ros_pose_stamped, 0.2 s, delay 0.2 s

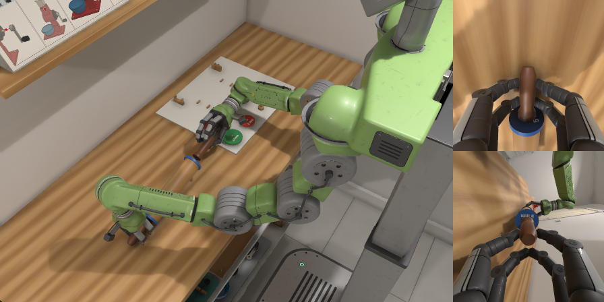R 537 24 96, 0 98 -18, 17 18 97, 21, tips 18 -19 146, 18 18 146, -18 6 146, -18 -5 146. L 523 386 23, 1 -18 -98, 100 0 1, 20, tips 18 16 146, 18 -20 145, -18 -19 146, -18 15 145. Base. Camera -80 832 1171, 36 -56 -74, -83 -55 1
right_pose: {position: {x: 0.5368, y: 0.0237, z: 0.0956}, orientation: {x: -0.063, y: -0.765, z: -0.639, w: 0.056}}
right_gripper: {position: 0.0213}
right_thumb: {thumb_x: 0.0183, thumb_y: -0.0188, thumb_z: 0.1462}
right_index: {index_x: 0.0184, index_y: 0.0185, index_z: 0.1463}
right_middle: {middle_x: -0.0184, middle_y: 0.0057, middle_z: 0.1459}
right_ring: {ring_x: -0.0184, ring_y: -0.0050, ring_z: 0.1459}
left_pose: {position: {x: 0.5228, y: 0.3855, z: 0.0227}, orientation: {x: 0.706, y: 0.702, z: -0.058, w: 0.068}}
left_gripper: {position: 0.0198}
left_thumb: {thumb_x: 0.0180, thumb_y: 0.0161, thumb_z: 0.1458}
left_index: {index_x: 0.0184, index_y: -0.0197, index_z: 0.1449}
left_middle: {middle_x: -0.0184, middle_y: -0.0186, middle_z: 0.1464}
left_ring: {ring_x: -0.0184, ring_y: 0.0149, ring_z: 0.1452}
base: {forward: 0.0000, left: 0.0000, turn_left: 0.000}

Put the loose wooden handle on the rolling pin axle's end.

right_pose: {position: {x: 0.5379, y: 0.0313, z: 0.0928}, orientation: {x: -0.064, y: -0.765, z: -0.639, w: 0.056}}
right_gripper: {position: 0.0063}
right_thumb: {thumb_x: 0.0192, thumb_y: -0.0078, thumb_z: 0.1423}
right_index: {index_x: 0.0154, index_y: 0.0025, index_z: 0.1402}
right_middle: {middle_x: -0.0184, middle_y: -0.0088, middle_z: 0.1386}
right_ring: {ring_x: -0.0184, ring_y: 0.0095, ring_z: 0.1385}
left_pose: {position: {x: 0.5207, y: 0.3839, z: 0.0135}, orientation: {x: 0.706, y: 0.702, z: -0.065, w: 0.068}}
left_gripper: {position: 0.0050}
left_thumb: {thumb_x: 0.0184, thumb_y: -0.0062, thumb_z: 0.1345}
left_index: {index_x: 0.0184, index_y: 0.0124, index_z: 0.1299}
left_middle: {middle_x: -0.0184, middle_y: 0.0143, middle_z: 0.1294}
left_ring: {ring_x: -0.0184, ring_y: -0.0149, ring_z: 0.1294}
